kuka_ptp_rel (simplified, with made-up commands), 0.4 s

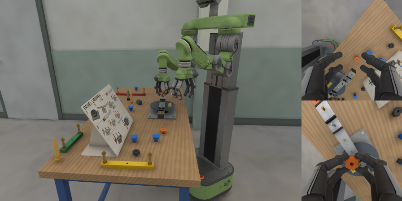R joints -29 -11 88 36 119 148 -147, 458 12 174, 1 0 -100, 43 -90 0, 14, tips 19 -15 145, 18 15 145, -18 14 145, -18 -14 145. L joints 17 10 88 20 106 164 -87, 533 338 262, 1 0 -100, 100 7 1, 46, tips 18 31 146, 18 -31 146, -18 -31 146, -18 31 146. Torso joints 769. Base. Camera 1126 1098 572, -44 -84 -33, -88 47 -2

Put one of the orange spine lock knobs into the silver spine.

R: PTP_REL {A1 -0.32, A2 -1.51, A3 1.25, A4 0.67, A5 -0.43, A6 0.37, A7 -0.04}
R: GRIP(0.0)
L: PTP_REL {A1 0.17, A2 -1.53, A3 2.09, A4 -0.20, A5 -0.26, A6 0.36, A7 -0.47}
L: GRIP(46.2)
SET_base({forward -0.4, left -0.4, turn_left -0.02})
